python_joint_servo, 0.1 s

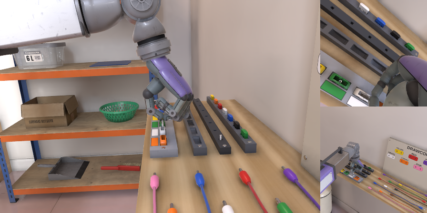R joints -21 96 119 -5 -83 13, 630 227 39, -38 -8 -92, 91 12 -38, 0, tips 18 40 103, 20 53 102, 7 34 79, -8 29 71, -18 31 64. Torso joints 501. Base. Camera 740 -242 212, -22 94 -28, 98 21 -5
arm.servo_j([-0.368, 1.682, 0.119, -0.081, -1.443, 0.220])
arm.gripper.move(0.000)
arm.move_thumb(0.018, 0.040, 0.103)
arm.move_index(0.020, 0.053, 0.102)
arm.move_middle(0.007, 0.034, 0.079)
arm.move_ring(-0.008, 0.029, 0.071)
arm.move_little(-0.018, 0.031, 0.064)
torso.move(0.501)
base.move(0.000, 0.000, 0.000)

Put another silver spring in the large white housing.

arm.servo_j([-0.368, 1.682, 0.120, -0.080, -1.451, 0.213])
arm.move_thumb(0.018, 0.042, 0.102)
arm.move_ring(-0.008, 0.029, 0.070)
arm.move_little(-0.017, 0.032, 0.065)
